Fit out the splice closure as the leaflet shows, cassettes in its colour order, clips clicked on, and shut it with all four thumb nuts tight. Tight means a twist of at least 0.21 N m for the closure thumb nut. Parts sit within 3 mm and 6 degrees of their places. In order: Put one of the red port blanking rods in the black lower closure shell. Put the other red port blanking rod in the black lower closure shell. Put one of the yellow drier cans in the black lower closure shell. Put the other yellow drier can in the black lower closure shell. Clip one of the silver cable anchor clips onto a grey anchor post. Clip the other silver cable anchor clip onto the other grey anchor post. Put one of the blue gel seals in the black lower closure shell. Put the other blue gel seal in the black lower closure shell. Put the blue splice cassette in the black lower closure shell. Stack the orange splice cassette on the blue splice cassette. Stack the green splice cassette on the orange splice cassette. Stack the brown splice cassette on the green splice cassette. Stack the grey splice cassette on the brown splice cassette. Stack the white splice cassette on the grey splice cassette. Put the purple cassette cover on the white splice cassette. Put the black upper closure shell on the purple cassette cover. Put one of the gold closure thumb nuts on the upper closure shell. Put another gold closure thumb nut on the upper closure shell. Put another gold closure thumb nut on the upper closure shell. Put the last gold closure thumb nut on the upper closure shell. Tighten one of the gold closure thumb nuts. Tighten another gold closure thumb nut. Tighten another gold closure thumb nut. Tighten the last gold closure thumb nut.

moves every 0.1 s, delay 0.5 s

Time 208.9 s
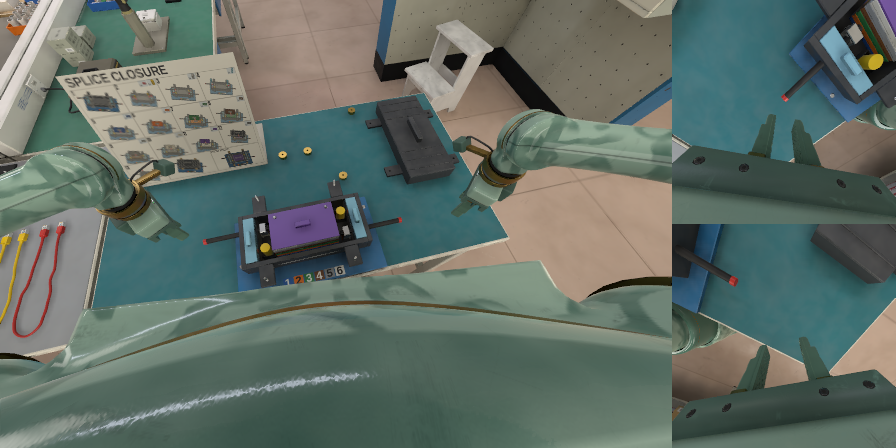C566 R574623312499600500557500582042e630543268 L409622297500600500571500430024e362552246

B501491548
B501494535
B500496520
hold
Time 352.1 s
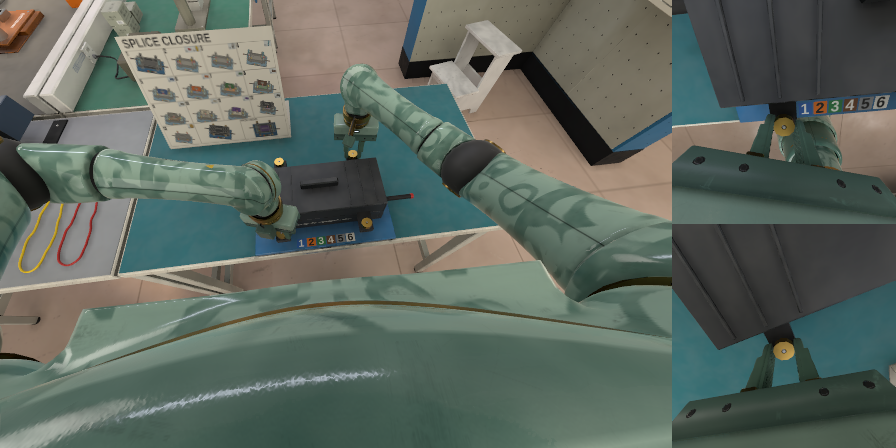C566 R512637364500600500401500515027e555577306 L464637301500600500595500469026e396558291

R500499500500560501500 L501499499500560500500
R500499500500560501500 L501499498500559500500
R500499500500559501500 L500499498500559500500
R500499500499559501500 L500499498501559500500
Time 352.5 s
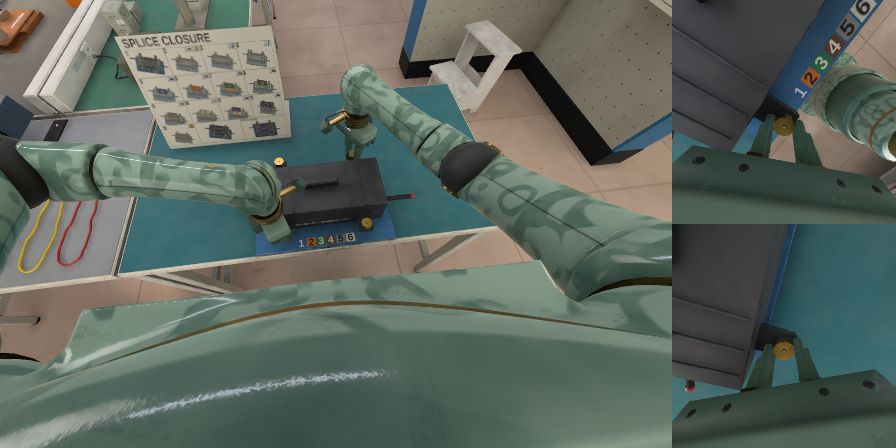C566 R512637364500600500448500586027e554578306 L464637301500600500536500407026e396557291

R500499499499560501500 L500499498501560500500
R500499499500560501500 L500499498501560500500
R500499499500559501500 L500499498501560500500
R500499499500559501500 L500499498501559500500
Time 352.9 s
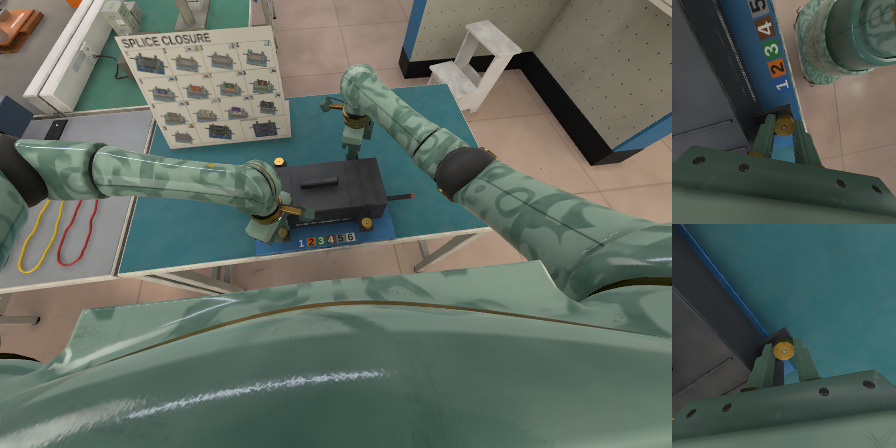C566 R512637364500600500534499594027e553579304 L464637301500600500451500413025e396557291

R500499499499560501500e498502498 L500499498501560500500
R500499499499555501500 L500499498501556500500
R500499499500535501500 L500499498500535500500
L500499498500513500500
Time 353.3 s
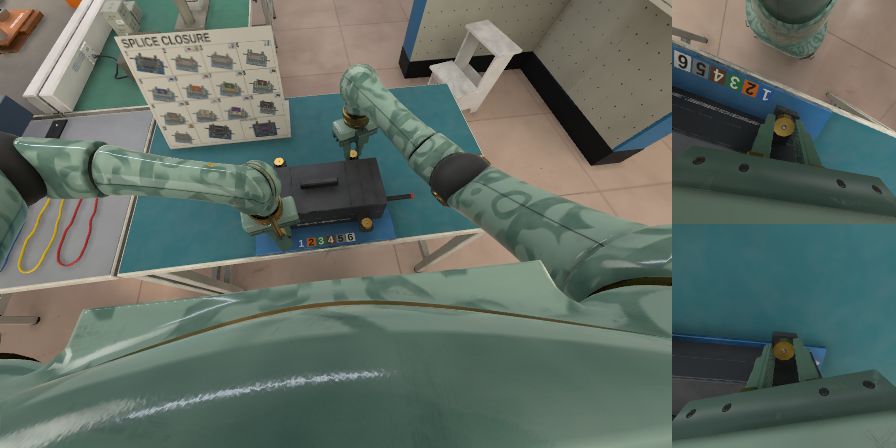C566 R512637364500600500594499534027e551581303 L464637301500600500402500482025e396556292

hold
hold
hold
R500499499500501501500
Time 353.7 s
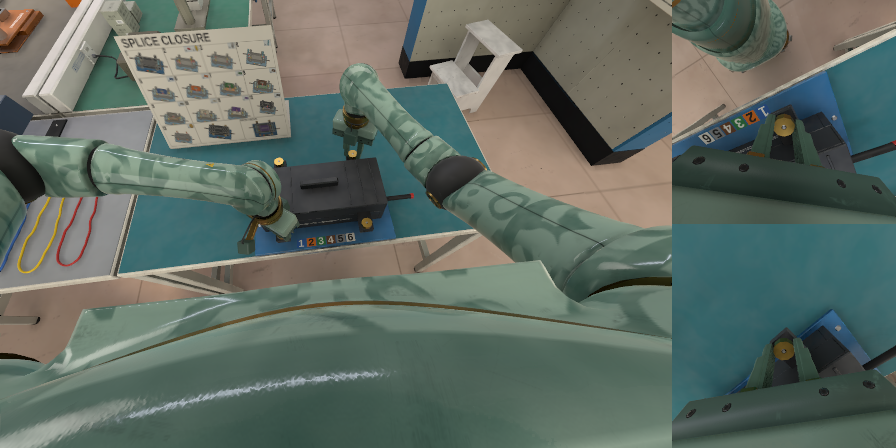C566 R512637364501600500589499455027e549582302 L464636301500600500420500559025e396555292

R500499499500504501500 L500499498500503500500
R500499499500510501500 L500499498500509500500
R500499499500514501500 L500499498500514500500
R500499499501516501500 L500499498500516500500
R500499499501516500500 L500499498500516500500
R500499499500517500500 L500499498500515500500
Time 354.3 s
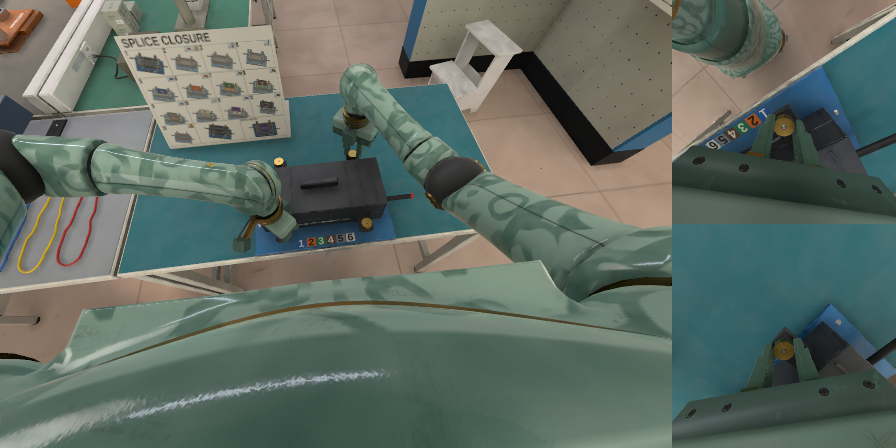C566 R512637364500600500587500451027e549582302 L464636301500600500423500563025e396555292

R500499499500517501500 L500499498500515500500
R500499500500517500500 L500499498501516500500
R501499500500514500500 L500499498501514500500
R500499499500510500500 L500499498500510500500
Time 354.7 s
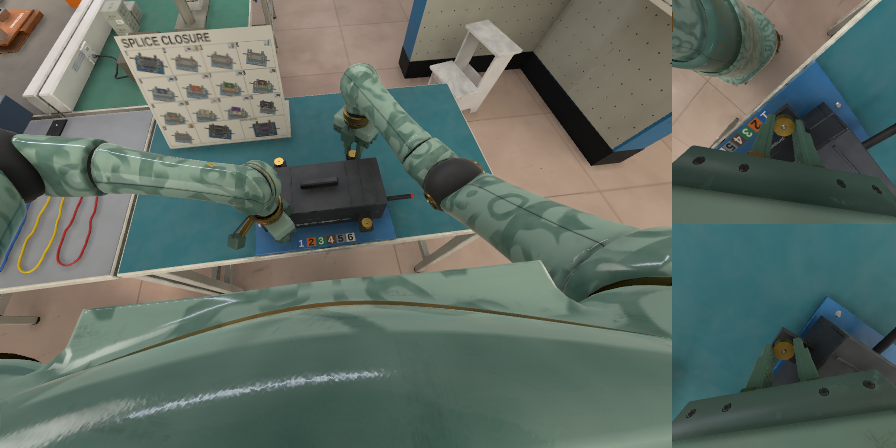C566 R512637364500600500577500436027e548582301 L464636301500600500435500576025e397555292

R500499499500506500500 L500499498500507501500
R500499499500505500500 L500499498500505501500
R500499499500505500500 L500499498500505500500
R500499499500505500500 L500499498500506500500
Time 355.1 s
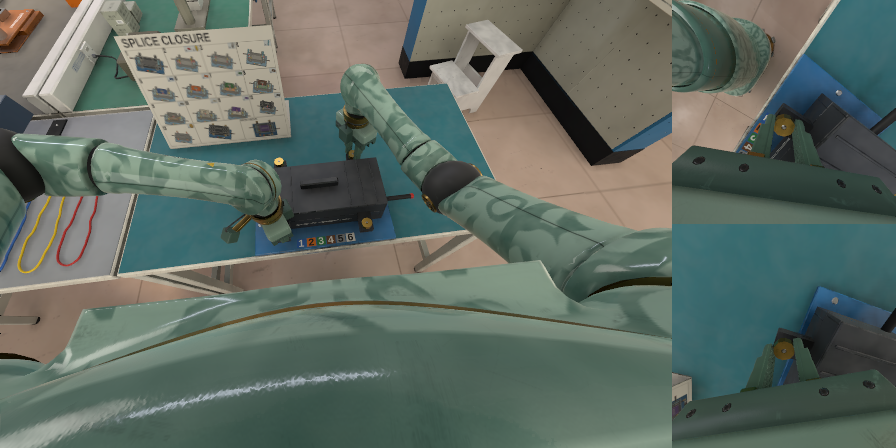C566 R512637364500600500562500421027e547583301 L464636301500600500452500588025e397555292

R500499499500505500500 L500499498500506500500
R500499499501505500500 L500499498500506500500
R500499499501505501500 L500499498500506500500
R500499499500506501500 L500499498500506500500
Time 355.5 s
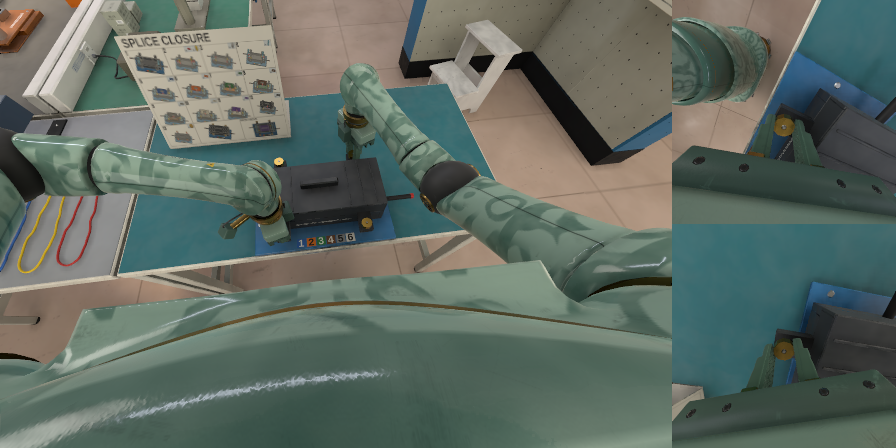C566 R512637364500600500549500413026e547583301 L464636301500600500465500594025e397555292

R500499499500506500500 L500499498500506500500
R500499499500506500500 L500499498500506500500
R500500499500507500500 L500499498500506500500
R500499499500499500500 L500499499500499500500
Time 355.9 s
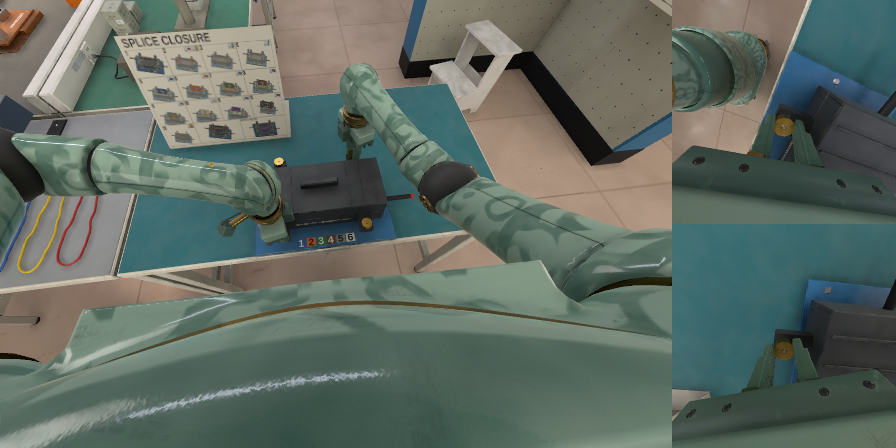C566 R512637364500600500543500410025e546583300 L464636301500600500472500596025e397555292

hold
hold
hold
hold
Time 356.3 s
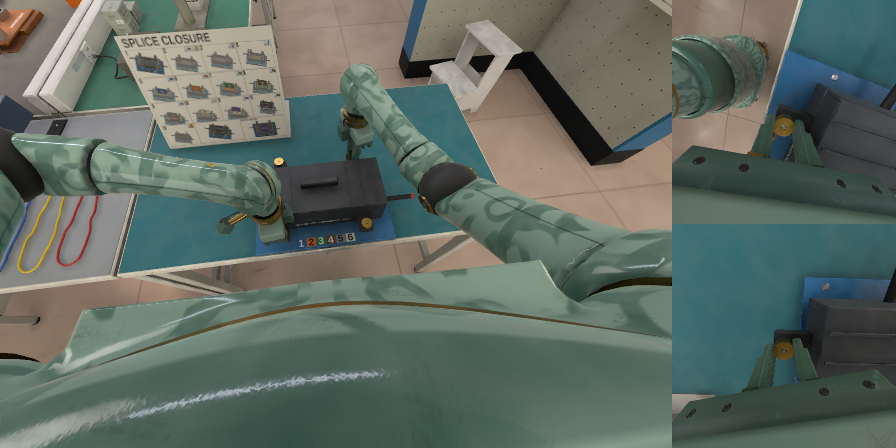C566 R512637364500600500536500407025e546583300 L464636301501600500479500598025e397555292

R500499499500504500500 L500499499500498500510
R500499499500509500500
R500499499500513500500 L500499499500499500500
R500499499500514500500
R500499499500511500500
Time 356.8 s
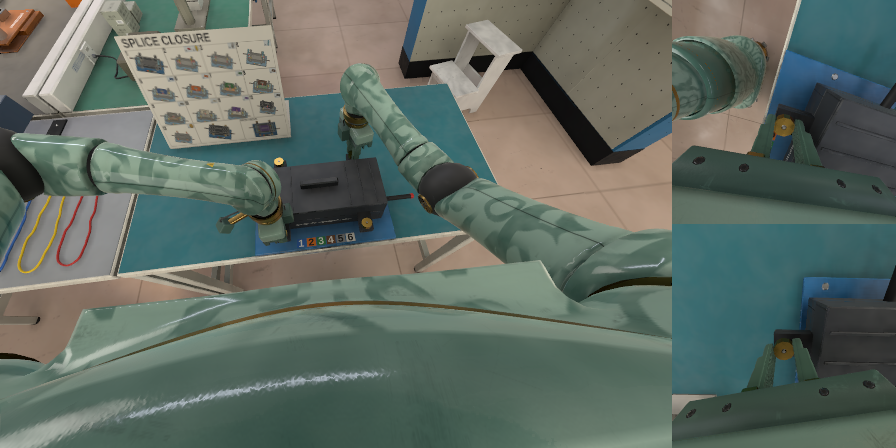C566 R512637364500600500536500407025e546583300 L464636301501600500479500598025e397555292

R500499499500508500500
R500499499500506500500
R500499499500506500500
R500499499500506500500
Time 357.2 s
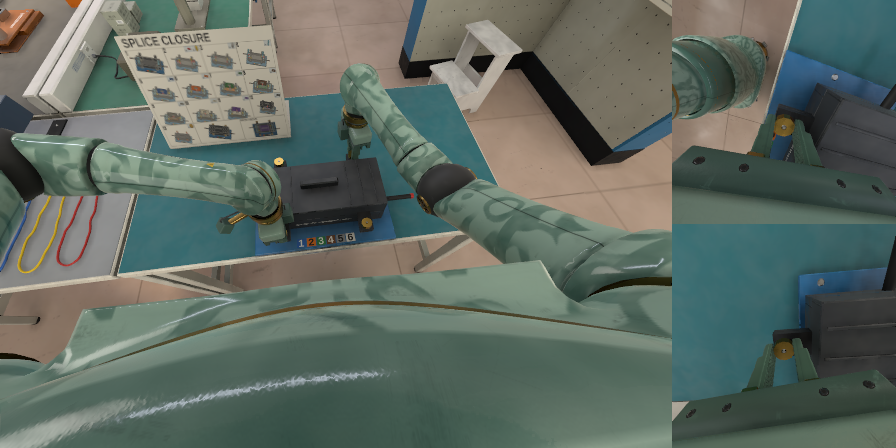C566 R512637364500600500525500403025e546584300 L464636301501600500479500598025e397555292

R500499499500498500500
hold
hold
hold
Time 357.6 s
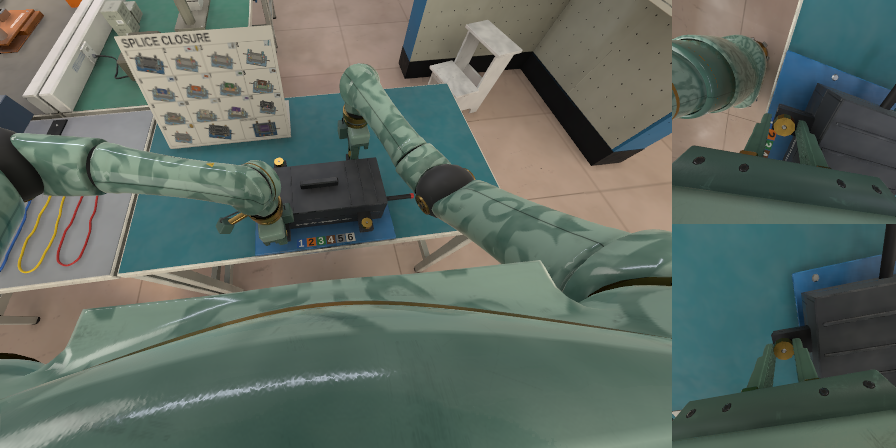C566 R512637364500600500516500401025e545584300 L464636301501600500478500598035e396555292

hold
R500499499500499500511
hold
hold
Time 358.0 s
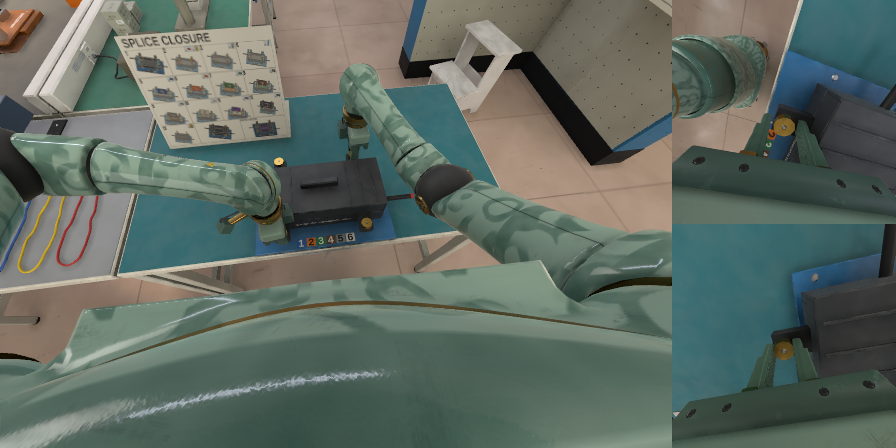C566 R512637364500600500516500401025e545584300 L464636301501600500478500598035e397555292

hold
Re505498503
R500499500e513494507
Re518490511
Re519487512
R500499500e518485512
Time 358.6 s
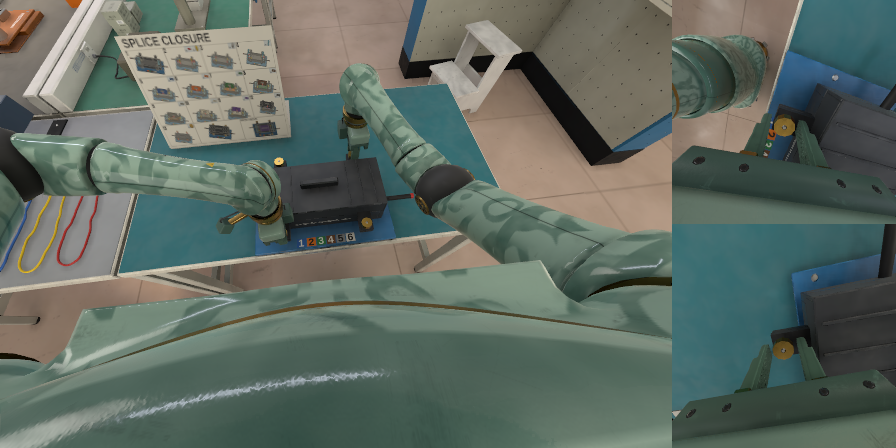C566 R512637364500600500516500401036e545584300 L464636301501600500478500598035e397555292

Re517484512
Re515482512
Re513480512
Re510479511
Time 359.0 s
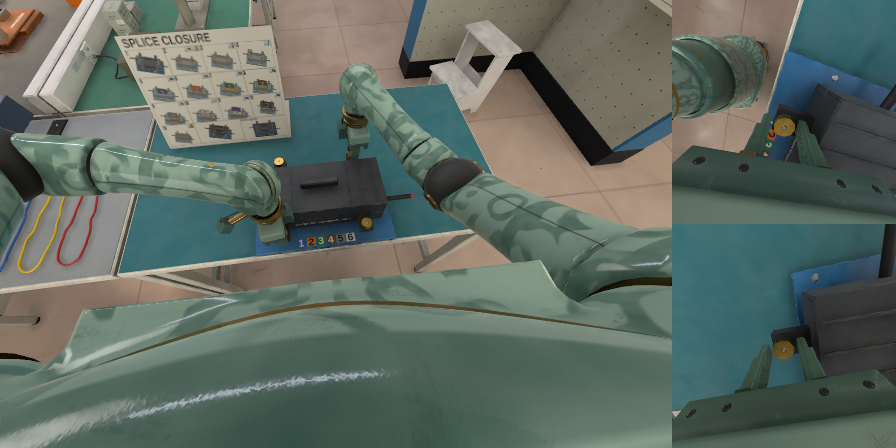C566 R512637364501600500517500401036e549582302 L464636301501600500478500598035e397555292

Re508479511
Re506478510
R499499500e503477509
Re501476508
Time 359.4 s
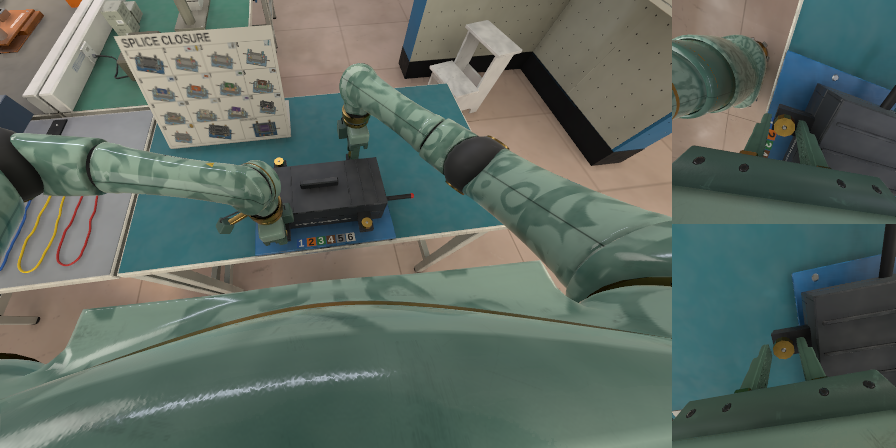C566 R512637364501600500517500401036e556575307 L464636301501600500478500598035e397555292

R500499499e499477508
Re498477507
Re495478506
Re493478505
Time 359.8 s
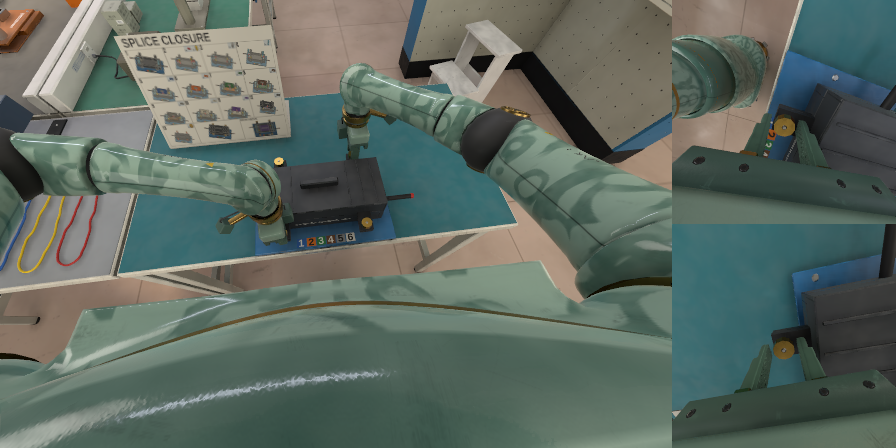C566 R512637364501600500516500401036e560566312 L464636301501600500478500598035e397555292

R499493500e495478504 L500492499
R499485499e501479503 L500483499
R501477499 L499472499
R501471499500500500500 L498465499
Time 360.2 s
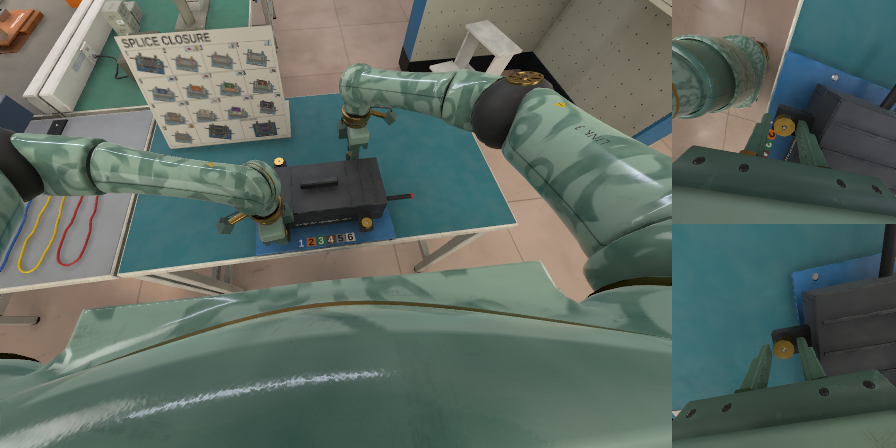C566 R512637364500600500516500401036e559556316 L464636301501600500478500598035e397555292

R505467498 L491462499
R510464496 L482464497
R518469494 L474473496
R524477493 L471483495
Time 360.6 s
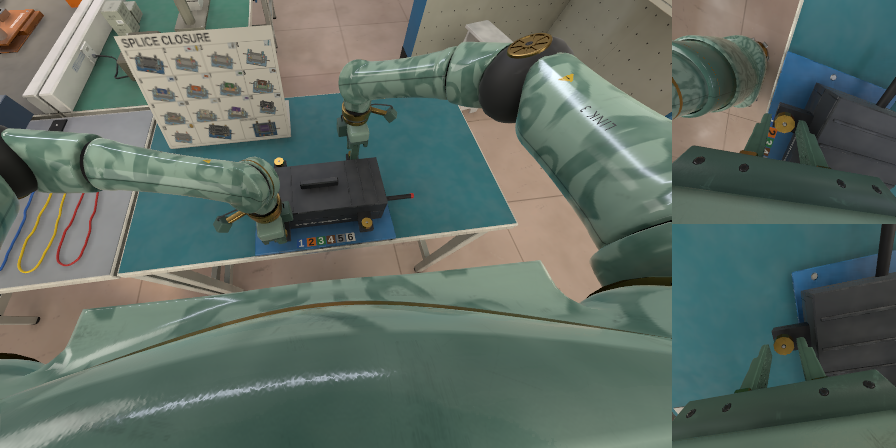C566 R512634364500600500516500401036e558547317 L464633301501600500478500598035e396553293

R528486492 L472491496
R527492493 L476495497
R524495494 L484498498
R520497494
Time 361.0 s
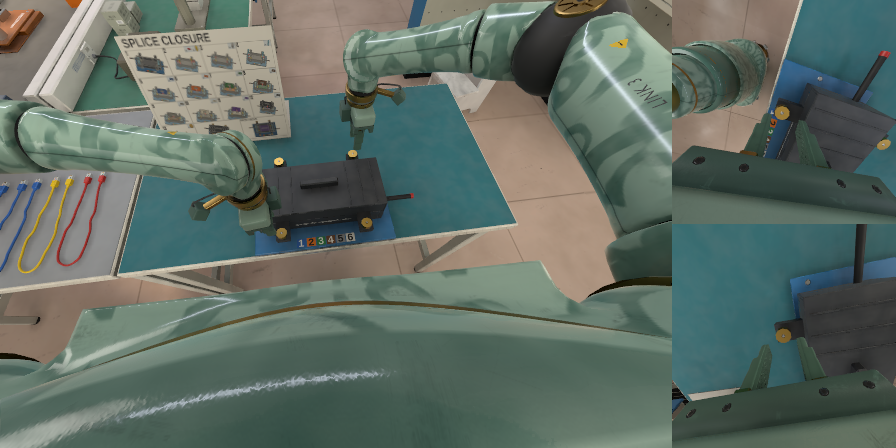C566 R514621363500600500516500401036e564537318 L459618300501600501478500598035e390542291

R513498496
hold
R501500500
hold
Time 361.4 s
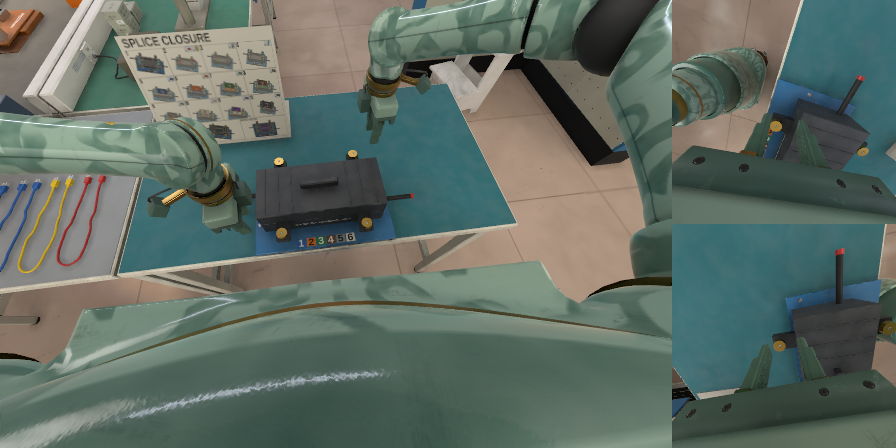C566 R525614360500600501516501401036e576531316 L448613299501600500478500598035e380538282

hold
hold
hold
hold
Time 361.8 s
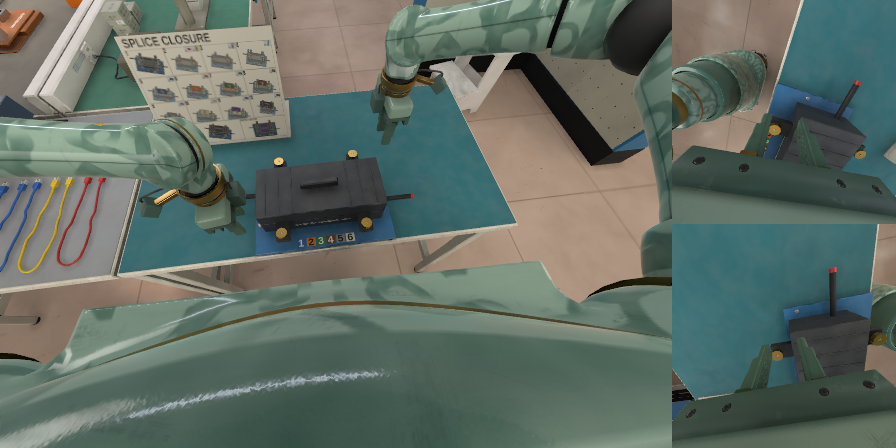C566 R530613359500600500516500401036e581530315 L446613299501600500478500598035e379538281

L500500500
hold
hold
hold
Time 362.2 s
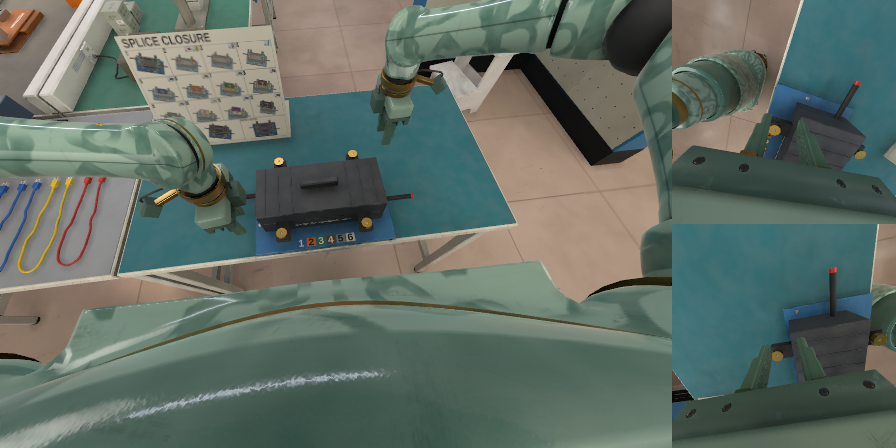C566 R530613359500600500516500401036e581530315 L446613299501600500478500598035e379538281

hold
hold
hold
hold
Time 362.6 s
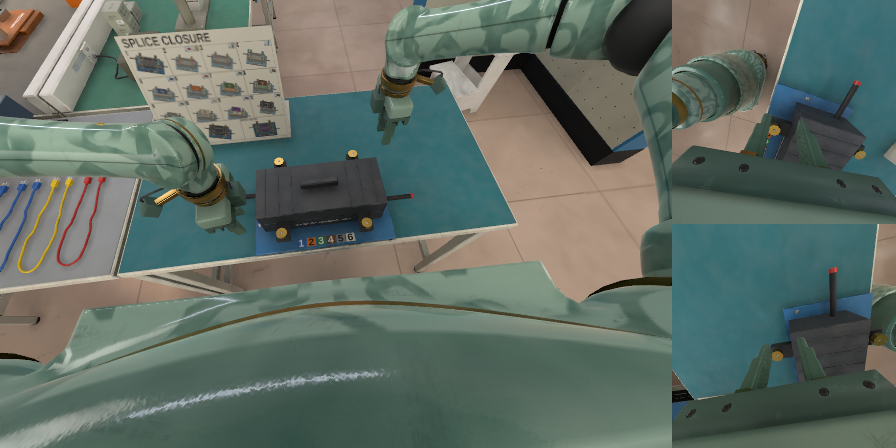C566 R530613359500600500516500401036e581530315 L446613299501600500478500598035e379538281

done
